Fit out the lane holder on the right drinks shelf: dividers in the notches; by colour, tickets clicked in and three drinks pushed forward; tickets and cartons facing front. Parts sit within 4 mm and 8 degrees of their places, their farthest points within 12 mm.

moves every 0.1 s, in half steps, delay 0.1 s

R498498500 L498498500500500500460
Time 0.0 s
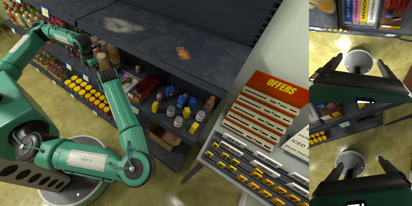C554 R455665363499600500575500434110e490625277 L408666429500600499575500434110e329623475

R496494498 L498506500500500500460
R494488497502500498500 L498516498500500500460
R493472491504502496500 L498538498500498500460
R490456485505504493500 L502560500500496500460
R493438477509506489500 L511568507500496498470
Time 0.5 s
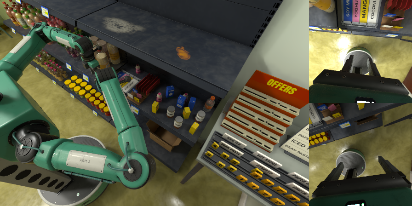C554 R454658360503600503574500433110e489623276 L408677429499600499576500435015e329627476

R496424466511508487500 L520564518502496498500
R507420451514510484500 L536550538502494500500
R518424442516512484500e477494436 L553532561500494500500e519516492
R529432437514512482500e474504428 L574516587500494500500e531508491
R539440433514512482500e472518427 L592506611502494498500e546508483
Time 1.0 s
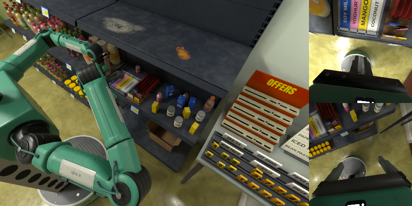C554 R458640348517597515568499426110e484621261 L420687442499600499579500439014e334633475

R547452429514512482500 L597502622e560506476
R549462426514510484500 L593498619502496498500e569502469
R543472433511508487500 L572494595
R534480444509508489500 L545492562502498498500
R520486462505506491500 L520494532
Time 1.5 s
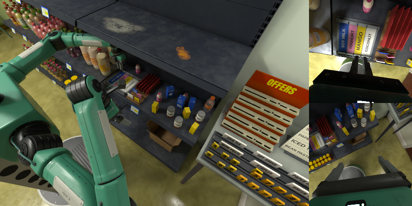C554 R470631330531592524561500421110e475632242 L442687469499600499581500442014e349634468

R510492477 L505496512
R503494490500500498500
hold
R498498498
hold
hold
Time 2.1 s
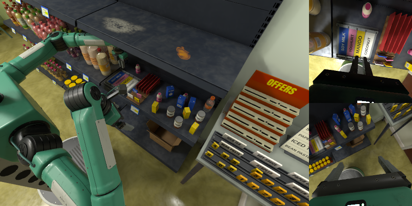C554 R472630327533591525560500420110e474634240 L443687470500600500581500442014e350634468

hold
R496498500 L496498500
R494496501 L496496500
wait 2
R496498500 L496498498
hold
Re498498496 Le506500499
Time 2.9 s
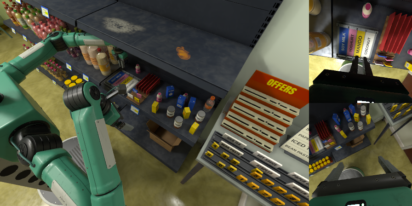C554 R472630327533591525560500420110e474634240 L442687470500600500581500442014e349634468

R496504500 L498496500
R496514498e500514498 Le506508497
R498524498e500528502 Le506516495
R498528500e502532502 Le506520495
R498526500e502532502 Le506518495
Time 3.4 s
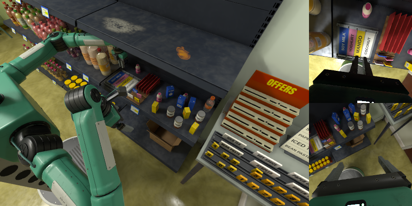C554 R472635327533591525560500420110e474638239 L442687470500600500581500442014e350637468

R496524500e502528500 L496498500e506514495
R496520498e500524500 Le504514498
R496510500e502514500
hold
hold
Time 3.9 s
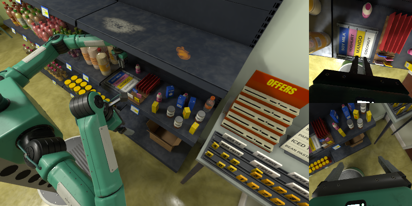C554 R472640327533591525560500420110e474643240 L442687470500600500581500442014e350639467

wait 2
L496500500
L494498501 B500499500
L492498501 B501498500
R498498498 L492498501 B501498500
L494498501 B501498500
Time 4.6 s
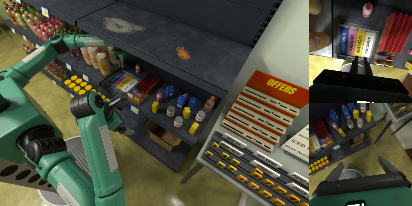C554 R472640326533591525560500420110e474643239 L442687470500600500581500442014e349639468

L490498503 B501497500
L488498503 B502496499
L488498503 B502496499
L488498503 B502495500
L485498506 B502495500
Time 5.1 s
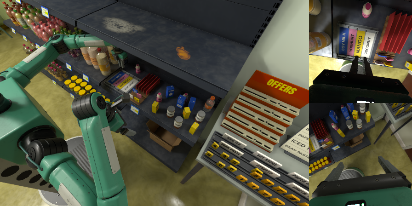C554 R474640326533591525560500420110e476643238 L442687470500600500581500441014e349639468

L484498504 B503495499
L484500504 B503494499
L483500506 B503493500
L483498506 B503493500
L480496504 B503493499
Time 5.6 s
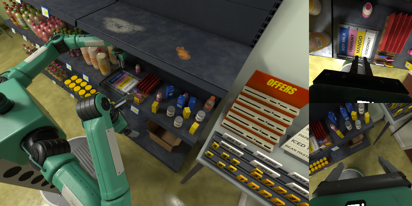C554 R478640324533591525560500420110e480643237 L442687470500600500581500441014e349640469

L479498506500498500500 B504492499
L479498508 B504491500
L479498508 B504491500
L477500507 B504491499
L475498507 B504491499
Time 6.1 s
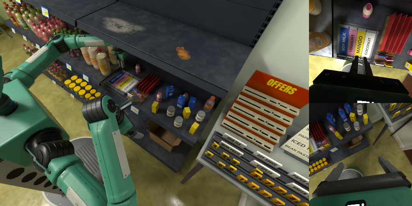C554 R482640323533591525560500420110e484643235 L442687471500600500581500442014e349640470

L475498509 B504490499
L475498509e481494506 B505489499
L475498509 B505489499
L473498509 B505489499
L469498509 B505489499
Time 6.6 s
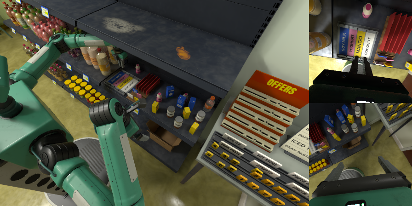C554 R488640320533591525559500419110e490643233 L442687471500600500581500442014e349639470

L469498509 B506488499
L471498509 B506488499
L471500509500498500500 B506487499
L469500509 B506487499
L467498512 B506487499
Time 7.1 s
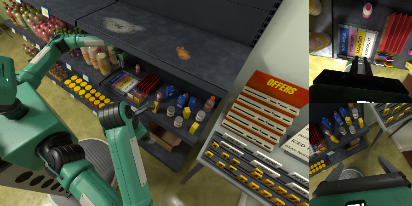C554 R495640318534591524559500419110e497643230 L442687471500600500581500442014e350640471

L467498512 B506487499
L465498512 B506486499
L465498512 B506486499
L465498512 B506485499
L465498512 B507485499
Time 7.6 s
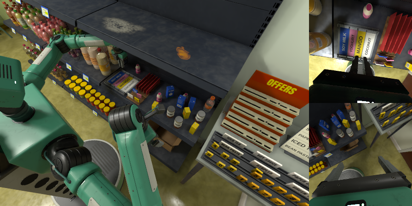C554 R503640314534591524559500419110e504643227 L442687471500600500581500441014e349641470

L465500512e470496505 B507485499
L465500512 B507485498
L463498512500498500500 B507485498
L463498512 B507485499
L463498512 B507485499
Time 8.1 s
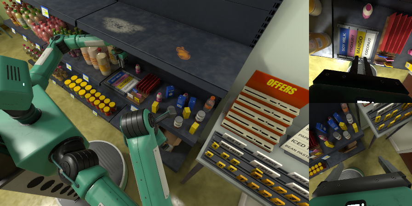C554 R511640311534591524558500419110e512643223 L442687471500600500581500442014e350641469

L461498512 B507484499
L461498512 B507484499
L463498512 B507484499
L461500512 B507484498
L461500512500498500500 B507484498
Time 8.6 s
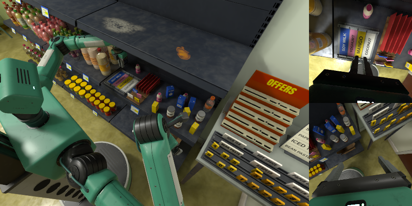C554 R520640307534591524558500418110e521643220 L442687471500600500581500441014e350642466

L461498514 B507484499
L461498512 B508484499
L461500512 B508484499
L461500514e470496497 B507484499
L463498512 B507483499
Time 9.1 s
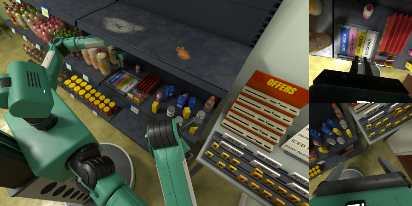C554 R529640304534591524558500418110e529643216 L441687471500600500581500442014e350642463

L461496512 B507483498
L463498512500498500500 B507484498
L461498512 B507484499
L461498512 B508484499
L463498512 B508484499
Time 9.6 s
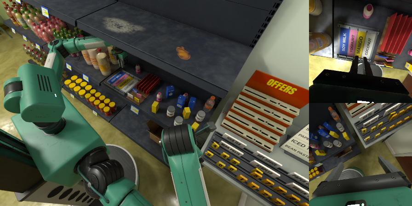C554 R538640300534591524557500418110e538643212 L441687471500600500582500442014e350643458

L463500512 B507484499
L463500512 B507484499
L461498512 B507484498
L463498512 B507485498
L465498512 B507485499
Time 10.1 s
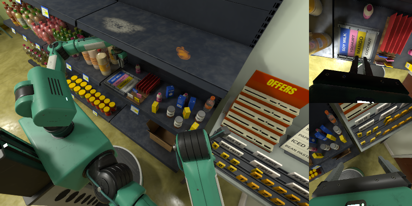C554 R547640296534591523557500418110e546643208 L441687471500600500581500442014e351644454

L463498512500498500500 B507485499
L463498512 B507485499
L465498510 B507485499
L467498510 B507485499
L467500510 B506485499
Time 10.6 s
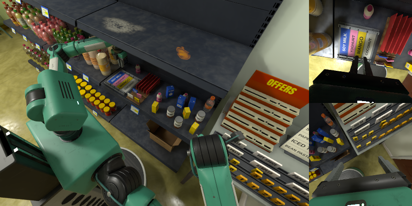C554 R556640292534591523556500417110e554643205 L441687471501600500581500442014e353646448

L467498510 B506486499
L465498512 B506486499
L469498511500498500500 B506487498
L469500509e483496492 B506487499
L471498507 B506487499
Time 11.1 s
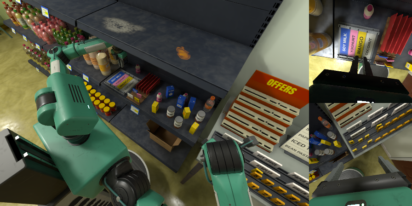C554 R563640289535591523556500417110e562643201 L441687471500600500582500442014e354646443

L469498509500500500500 B506487499
L471498509 B506488499
L473498509 B506488499
L473500509 B505488499
L473498507 B505489499
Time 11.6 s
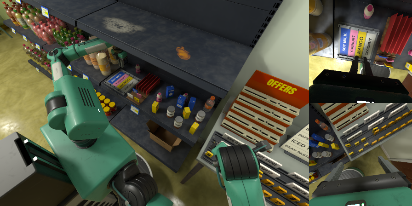C554 R570640286535591523556500417110e568643198 L441687472500600500581500442014e356647438

L473498507 B505489499
L475498509 B505489499
L477500507 B504490499
L478498504500498500500 B504491499
L477498507 B504491499
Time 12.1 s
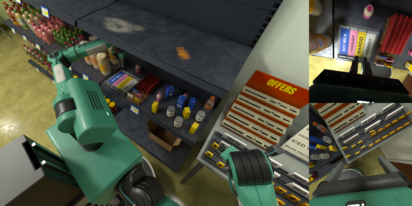C554 R576640283535591523555500417110e574643196 L441687471500600500581500442014e358648434

L479498506 B504491500
L481498506 B504491500
L482498504 B504492499
L482498504 B503493499
L482498504 B503493499
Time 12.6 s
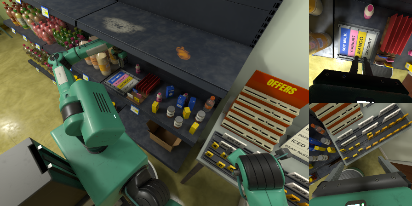C554 R581640281535591523555500417110e578643194 L441687471500600500582500442014e360648431

L484498504 B503493500
L486498503 B503494500
L486498503 B503495500
L486498503 B502495499
L488498503 B502495499
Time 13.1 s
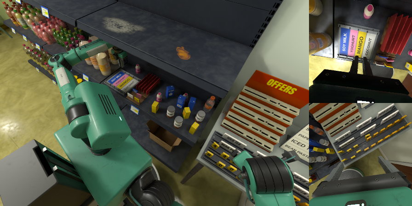C554 R584640280535591523555500416110e581643192 L441687472500600500582500442014e361649428

L490498501 B502496500
L492498501 B502497500
L492500503 B501497500
L492498501 B501497500
L494498499
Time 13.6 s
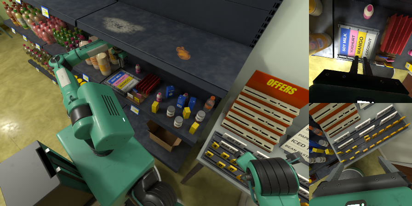C554 R586640279535591523555500416110e583643191 L441687471500600500581500442014e362649427

B501498499
L496500500
hold
hold
hold
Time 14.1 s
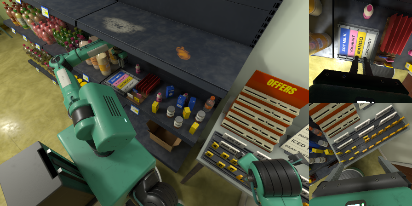C554 R587640278535591523555500416110e583643191 L442687471500600500581500442014e362649426

L506498497
L516500498
L536512498
L556524496
L578542496
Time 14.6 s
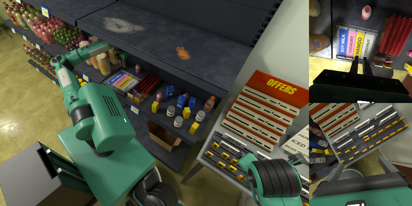C554 R587640278535591523555500416110e583643191 L447689471500600500581500442014e368649430

L596558496
L604568495
L600570495498500500500
L582564495e573512528
L564554495e558508520
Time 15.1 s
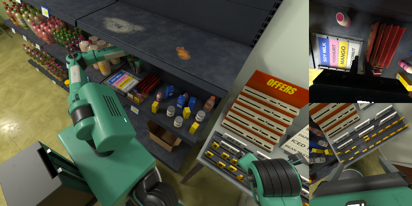C554 R587640278535591523555500416110e583643191 L474707471499600499581500442014e388652439

L540536496502502498500
L522520498
L508506499
hold
hold
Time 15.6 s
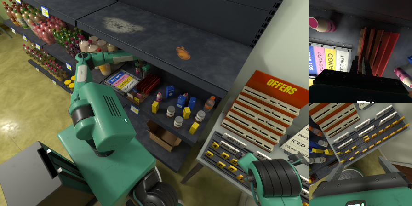C554 R587640278535591523555500416110e583643191 L480713471500600499581500441014e393653441

L502498504
L509498513
L519498528
L528498539
L531500541
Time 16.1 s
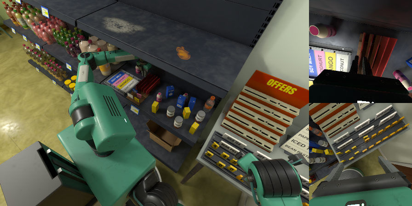C554 R587640278535591523555500416110e583643191 L485713476500600499581499441014e399653442

L528502537
L517514524
L507528511
L500540502
L500542500e508508501
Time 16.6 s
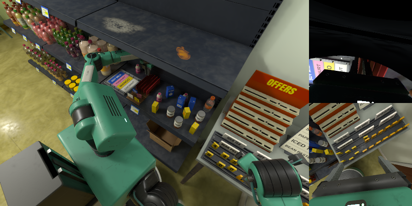C554 R587640278535591523555500416110e583643191 L489720482500600499581500441014e405656443

L500534498e508506501
L500518500
L498508498
hold
hold
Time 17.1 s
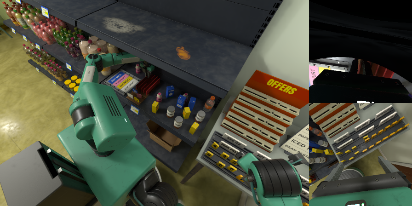C554 R587640278535591523555500416110e583643191 L489724482500600499581500441014e406657443

L500498500500500500486
hold
hold
L498498498
hold
hold
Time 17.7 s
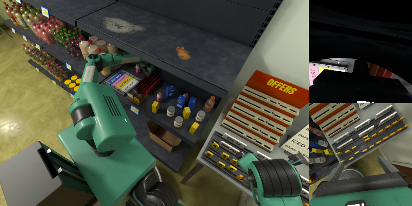C554 R587640278535591523555500416110e583643191 L489724482500600499581500441003e406657443

hold
hold
hold
L500498498
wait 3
L500490498
L500478498
L500464500
L498456500
L488466501
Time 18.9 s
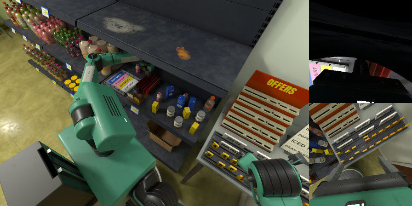C554 R587640278535591523555500416110e583643191 L489718482500600499581500441003e405655443

L476482505
L455492509
L431496513
L407498514
L393498513
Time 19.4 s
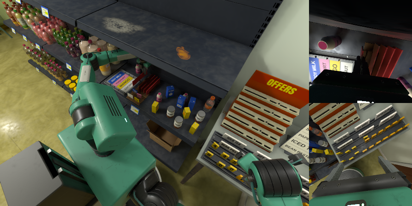C554 R587640278535591523555500416110e583643191 L475716485500600500581500441003e393654441

L383500514e417494475
L381500515e418492470
L382498521e424494468
L382498527
L389498536
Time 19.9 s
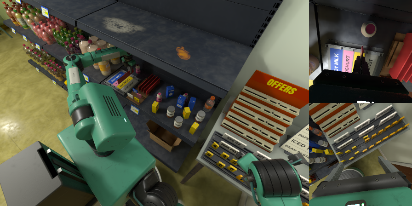C554 R587640278535591523555500416110e583643191 L446716489501600500581499441003e371653432

L400498543
L420498545
L442500538
L465504526
L480508516
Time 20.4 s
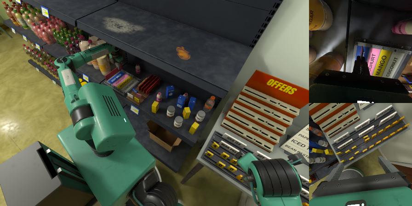C554 R587640278535591523555500416110e583643191 L423717500500600499581499441003e366653429

hold
L498500500
hold
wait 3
L502496498
hold
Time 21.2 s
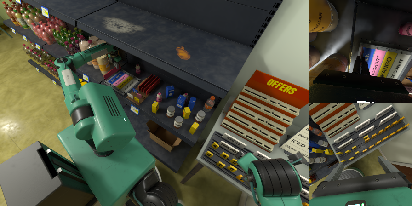C554 R587640278535591523555500416110e583643191 L422718501500600500581500441003e366654429

hold
L500498498
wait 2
L500502496498498500500
L498508496496498502500
L498510496496500502500
L498510496496502502500
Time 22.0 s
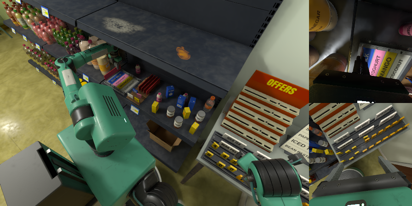C554 R587640278535591523555500416110e583643191 L423719501499600498581499442003e367654429

L500514498496500502500
L500518498496500502500
L502514502498500502500
L504506504
L504504504502500500500
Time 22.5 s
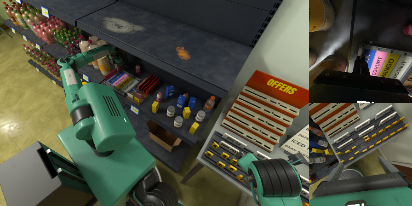C554 R587640278535591523555500416110e583643191 L423722501497600495581499442003e369655431

L502506502504500498500
L500508500506500495500
L500510498506500495500
L500518498506500495500
L498526496507500493500
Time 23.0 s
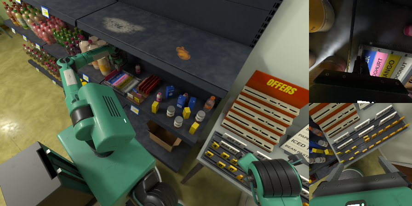C554 R587640278535591523555500416110e583643191 L423724501499600498581500442003e368655430

L498522496507500493500
hold
hold
hold
L498512496
L498506496500500498511
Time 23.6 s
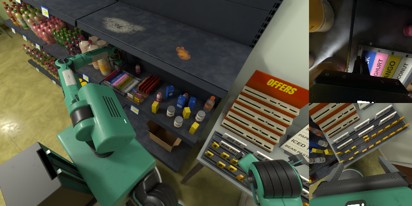C554 R587640278535591523555500416110e583643191 L423725501501600502581500441003e366655429

L498504496
hold
hold
L500494498
L500488498
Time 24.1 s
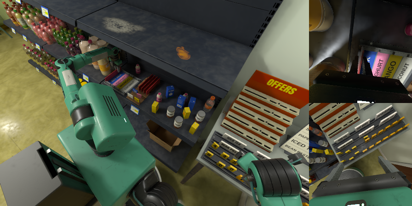C554 R587640278535591523555500416110e583643191 L423725501502600501581499441014e365655428

L500476498
L498456498
L500444498
L506450495
L517466490
